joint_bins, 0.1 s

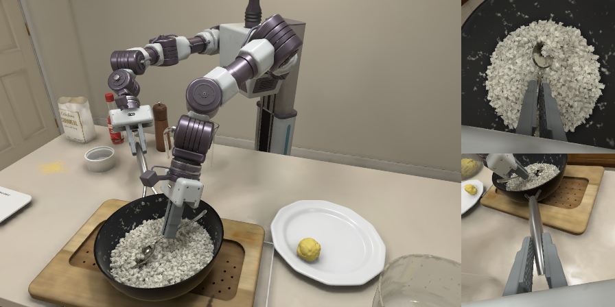R joints 91 -20 -84 31 -47 22 -114, 613 325 120, 9 79 -60, 99 -12 -1, 15. L joints -55 134 16 70 -34 11 -64, 635 592 65, 43 27 -86, 3 -96 -29, 6. Torso joints 699. Camera 747 1030 544, -44 -73 -52, -87 50 3

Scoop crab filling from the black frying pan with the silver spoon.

128 128 128 128 128 128 128 3 128 121 130 125 136 138 123 0 128
